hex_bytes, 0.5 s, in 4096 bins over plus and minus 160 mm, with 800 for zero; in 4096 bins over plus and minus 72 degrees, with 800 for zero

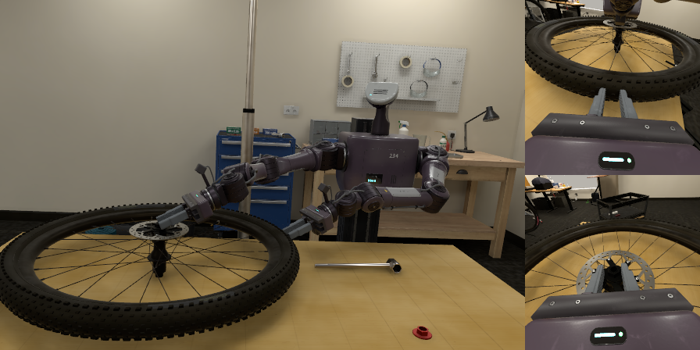R -241 340 1008, -85 39 -35, -38 -1 92, 31. L 102 402 1147, -84 37 -38, -42 0 91, 25. Camera 491, 1 20 98, 100 -5 0

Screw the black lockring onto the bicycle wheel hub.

80D83C820BEA801654B7E80180F8047FF800801C57
